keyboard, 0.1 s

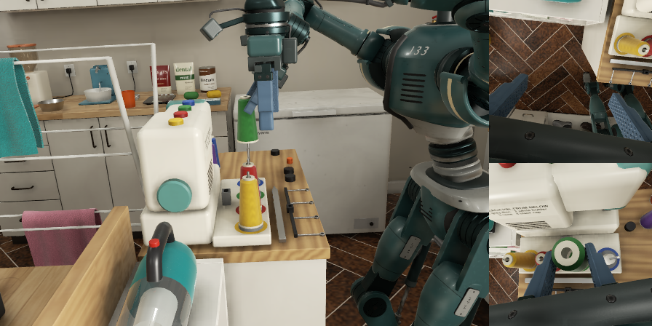R -4 214 1018, -56 82 -10, -17 0 99, 40. L 32 151 663, 0 100 0, 14 0 99, 110. Base. Camera 480, -2 33 94, 100 5 0

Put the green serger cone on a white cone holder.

R> f15 x6
